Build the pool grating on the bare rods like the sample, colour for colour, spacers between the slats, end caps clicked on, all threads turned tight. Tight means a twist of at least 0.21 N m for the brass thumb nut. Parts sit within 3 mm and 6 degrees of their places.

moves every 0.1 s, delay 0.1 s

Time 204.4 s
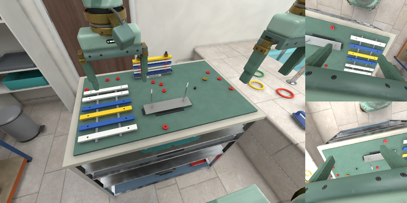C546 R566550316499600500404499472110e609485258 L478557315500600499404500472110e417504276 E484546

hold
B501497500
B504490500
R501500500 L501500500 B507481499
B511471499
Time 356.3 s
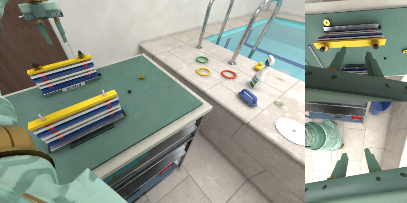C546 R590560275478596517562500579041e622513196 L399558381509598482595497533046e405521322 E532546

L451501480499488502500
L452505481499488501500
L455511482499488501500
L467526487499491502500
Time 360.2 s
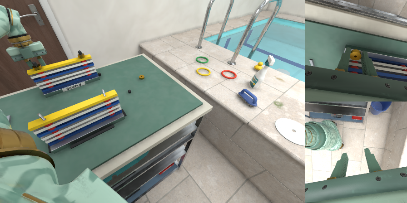C546 R590560275478596517562500579041e622513196 L374588373511598484584500554026e390537313 E532546

L527454517503505502500
L531458518503505502500
L536463517503506502500
L543471511502506501500
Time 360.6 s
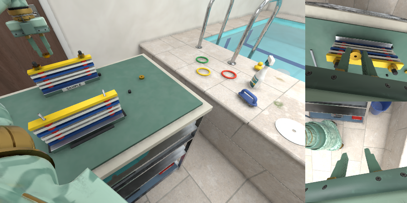C546 R590560275478596517562500579041e622513196 L386568381507599488587500549026e396528317 E532546

L549481505502506501500
L553489500501506500500
L555493495500506499500
L554496488499507499500
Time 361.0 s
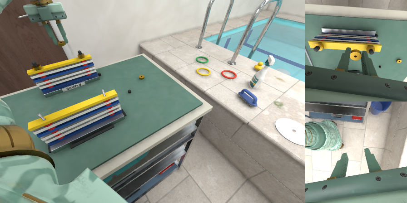C546 R590560275478596517562500579041e622513196 L410559384503600491592500539026e401524320 E532546

L552498480499507499500
L548499472499507499500
L544500466498508499500
L540501461497509499500
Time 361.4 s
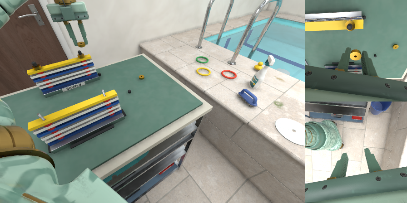C546 R590560275478596517562500579041e622513196 L430558377503599490595501530026e399525319 E532546

L539501458497509499500
L537501457497508499500
L537502457497508499500e501501501
L537502457497509499500e504499503
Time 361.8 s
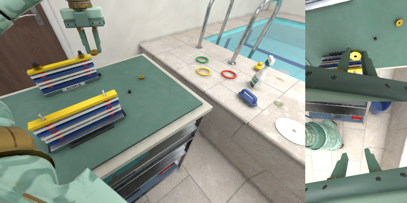C546 R590560275478596517562500579041e622513196 L449558357501599486599501516026e398527318 E532546

L537501458497509499500e508499506
L537501458497508499500e511499508
L537501457497508499500
L535501460497508499500
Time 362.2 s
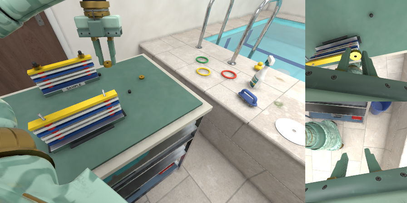C546 R590560275478596517562500579041e622513196 L464559342500599483600501504026e401526321 E532546

L531501465497507499500
L522501474498505499500
L513501483498503499500
L506500492
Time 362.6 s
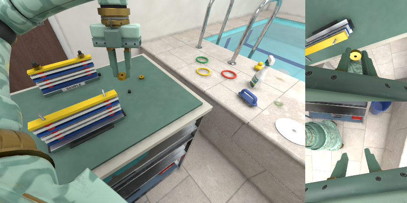C546 R590560275478596517562500579041e621513196 L477559327498598481600501494026e409525325 E532546

hold
L500500499
hold
hold
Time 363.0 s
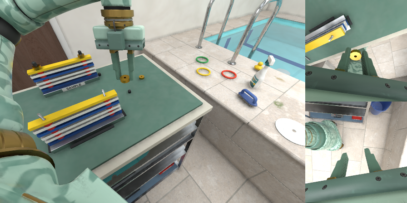C546 R590560275478596517562500579041e622513196 L478560325499598479600500493026e410525326 E532546

B500499504
B501498510
B502497518
B503496525
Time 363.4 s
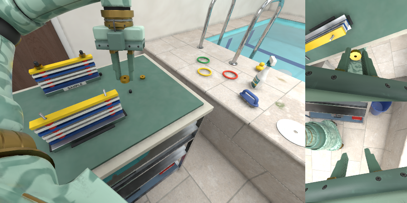C546 R590560275478596517562500579041e622513196 L478560325499598479600500493026e410525326 E532546

B504495532
B505494539
B506493545
B507492551
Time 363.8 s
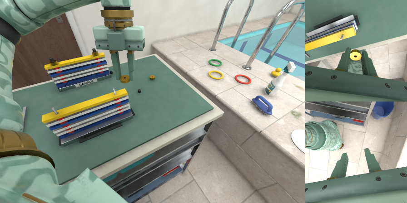C546 R590560275478596517562500579041e622513196 L478560325499598479600500493026e410525326 E532546

B507491557
B508491563
B509490566
B509489571
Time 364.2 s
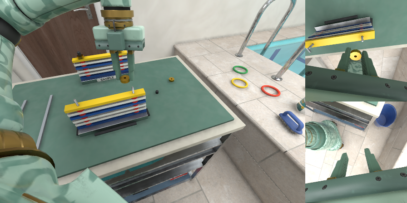C546 R590560275478596517562500579041e621513196 L478560325499598479600500493026e410525326 E532546

B510489574
B510488577
B510488579
B511488581
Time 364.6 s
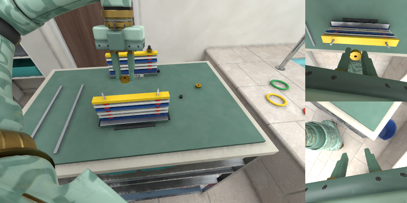C546 R590560275478596517562500579041e622513196 L478560325499598479600500493026e410525326 E532546

B511488582
B511487582
B511487582
B510488581
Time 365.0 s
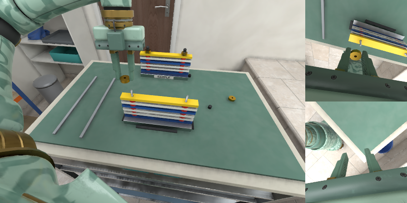C546 R590560275478596517562500579041e622513196 L478560325499598479600500493026e410525326 E532546

B510488580
B510488578
B510489574
B509489571
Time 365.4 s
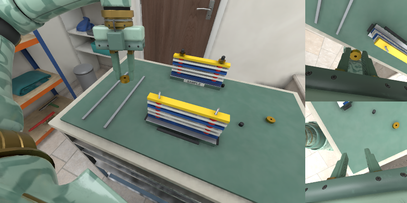C546 R590560275478596517562500579041e622513196 L478560325499598479600500493026e410525326 E532546

B509490567
B508490562
B507491557
B506492552
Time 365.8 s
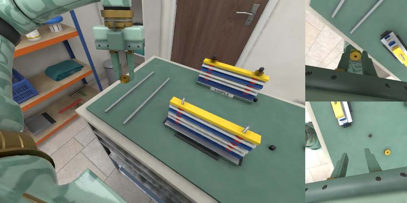C546 R590560275478596517562500579041e622513196 L478560325499598479600500493026e410525326 E532546

B506493545
B505494538
B504495531
B503496525
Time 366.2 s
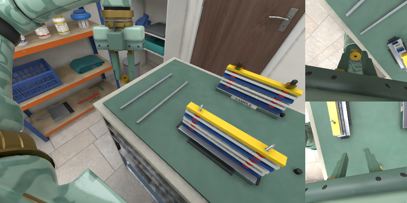C546 R590560275478596517562500579041e622513197 L478560325499598479600500493026e409525325 E532546

B502497518
B501498511
hold
hold
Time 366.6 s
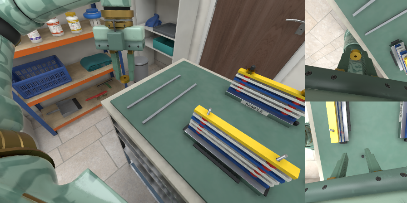C546 R590560275478596517562500579041e622513196 L478560325499598479600500493026e410525326 E532546

hold
E488500
E462500
E433500
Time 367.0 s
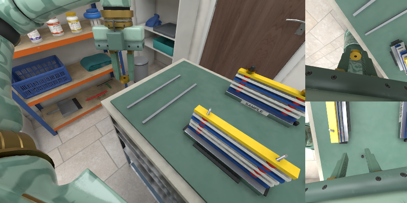C546 R590560276478596517561500579041e622513197 L478560325499598479600500494026e409525325 E532546

E416500
E420500
E445500
hold
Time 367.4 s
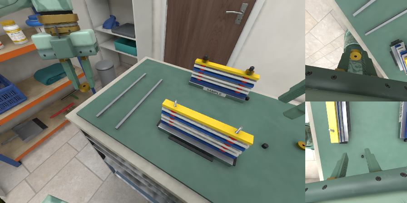C546 R568560304474596509530500595041e625513241 L446560312506598480596500528026e382525289 E512546

hold
hold
hold
hold
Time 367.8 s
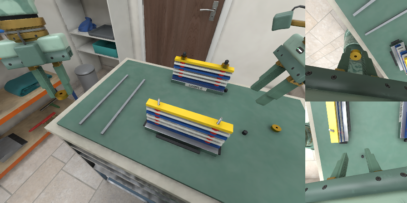C546 R563560309473596507524500597041e624513249 L441560308507598480594500534026e378525282 E508546

hold
R505503500499502499505 L505500499500501500500
R513508501499505498500 L512500499500502500500
R524516501498510497500 L524501500500504500500
R533522502497514496500 L534502500500505500500
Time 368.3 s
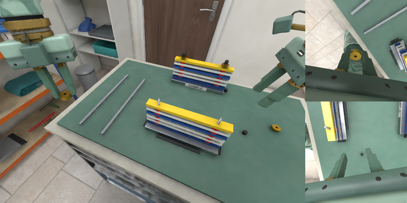C546 R567562309476597507529500596046e625514248 L445560308507598480595500532026e380525283 E508546

R538525502496517495500 L542503499500507500500
R540526502496517494500 L546502499500508499500
R541527503496517493500 L548503499500508499500
R540527503496518493500 L549503500501508500500
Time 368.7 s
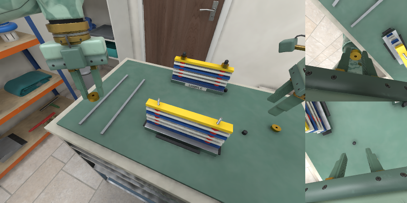C546 R584574310485599506552503585046e628519244 L463561308504598479598500522026e392524295 E508546

R540526502496518494500 L549503500501508500500
R540526502496517494500 L549503499500508499500
R537526501497516494500 L549503499500508499500
R533525501497514494500 L548503500500508499500
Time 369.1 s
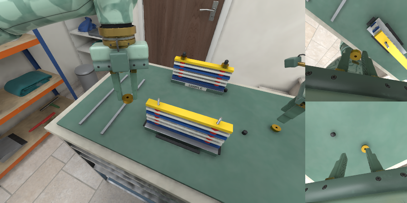C546 R602586311495600502573502568046e630523243 L485563308501598479600500509026e411523305 E508546

R520521501498509496500 L542502500501507499500
R508515500 L534502500501505499500
R501507500 L522504500500503499500
L510505500500502500500
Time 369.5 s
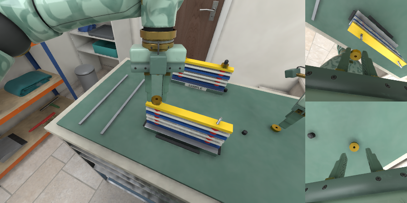C546 R609595312500600500580500559046e630527243 L503565308500598479600500500026e431522310 E508546

R499499500 L503503500
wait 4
R499499500 L499500500
hold
hold
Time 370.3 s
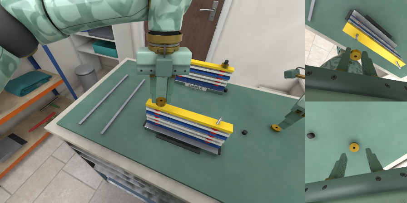C546 R609594312500600500580500560046e630527244 L504566309500598479600500499026e433522310 E508546

L499499499
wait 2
R499505500500499500500 L499500505
R497510500500497500500 L498500511
R496515500500496500500 L498500513
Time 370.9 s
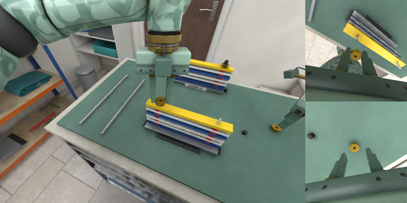C546 R609595312500600500580500560046e630527244 L503566309500598479600500499026e432522310 E508546

R497517500500497500500 L498500513
R498515500500498500500 L498501510
R499512500 L499501507
R499508499 L500502504
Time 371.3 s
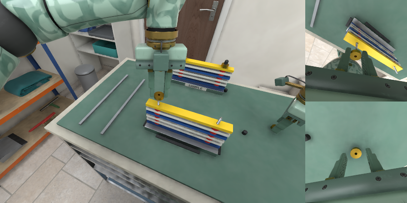C546 R608602312500600500577500564046e630529246 L502567315499598479600500499026e432522310 E508546

R500504499501500500470 L500503501
L500504499
R500500499500500500500 L499506499
L499509499
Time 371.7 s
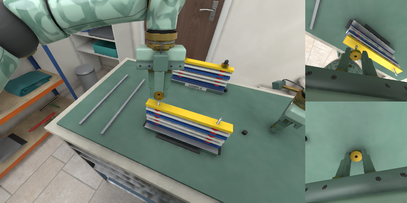C546 R608605312500600500577500564025e630530246 L502568316500598479600500499026e432523310 E508546

L500511499
L500510500
L500507500
L499505499
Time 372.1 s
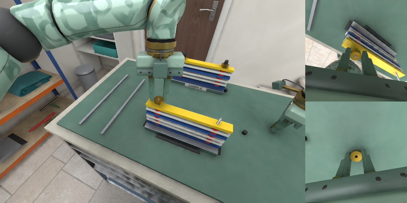C546 R608605312500600500577500564025e630530246 L502573316500598479600500499026e432526311 E508546

L499504499
hold
hold
R499494500 L500501500500500500510
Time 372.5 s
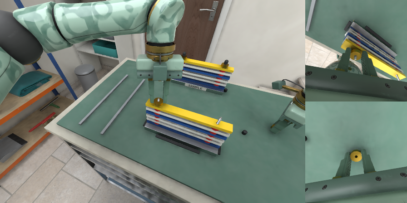C546 R608605312500600500577500564025e630530246 L502574316500598479600500499026e432526311 E508546

R497487499 L500500500501500500500
R489480496500501500500 L499501498506501500500
R479476493 L499500497512501499500
R467474489500502500500 L500500497514501499500
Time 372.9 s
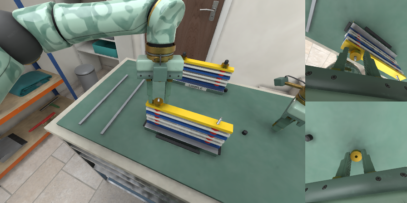C546 R606600311500600500577500564025e630529245 L502574316500598483600500498036e431526311 E508546

R459474487500503500500 L500500497513501500480
R457475486500503500500 L499500498508500500500
R457476486499503501500
R456476485499503501500
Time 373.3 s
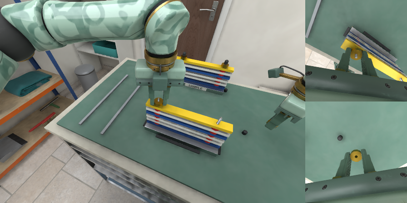C546 R589589306501600501579499561025e629524246 L502575315500600500600500497025e430524310 E508546

R455475485500503500500
R456476486500503500500
R456476486499503501500e485481517
R456475486500503501500e481479518
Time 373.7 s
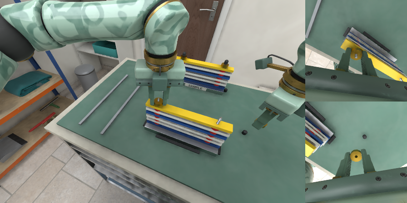C546 R568577299501600500582499557025e622516254 L502575315500600500600500498025e430524310 E508546

R456475486500503501500
R460478487499503501500
R466482489499503501500
R476490493
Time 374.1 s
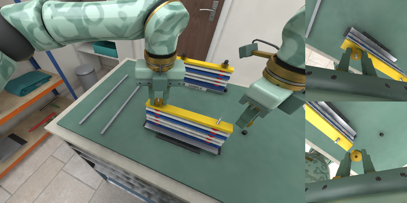C546 R552568294501600500585499553025e616509260 L502575315500600500600500498025e430524310 E508546

R486498496
hold
hold
hold
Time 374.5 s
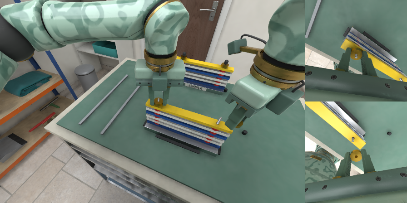C546 R545566292500600500585500552025e612508264 L502575315500600500600500498025e430524310 E508546

R496499504
R493500509
R492500511
R492500511501500500500
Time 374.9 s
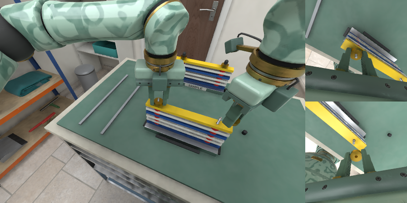C546 R544566294500600500585500552025e610507265 L502575315500600500600500498025e430524310 E508546

R493501509
R495502506
R498502503
R499503501
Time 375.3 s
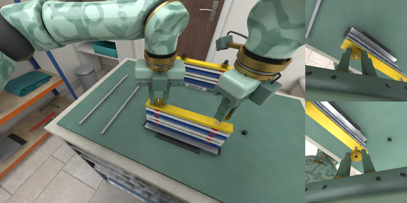C546 R541567298500600500585500552025e607507268 L502575315500600500600500498025e430524310 E508546

R500504500
R500506499
R499509499
R499512499
